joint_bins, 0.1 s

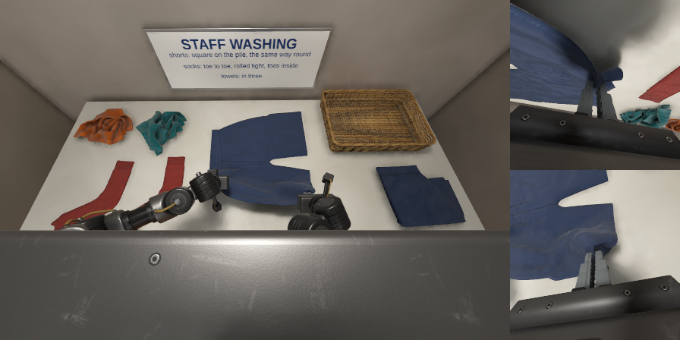R joints -17 -6 -28 131 80 -66 -65, 348 -187 160, 54 2 -84, 2 -100 -1, 4. L joints 17 29 -64 109 5 -77 63, 441 149 100, 51 1 -86, -1 100 0, 9. Torso joints 945. Base. Head 0 63. Camera 114 0 821, 45 0 -89, 0 -100 0

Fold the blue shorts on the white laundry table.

128 135 125 129 115 128 146 9 121 123 145 128 119 126 121 11 128 128 128 128 128 128
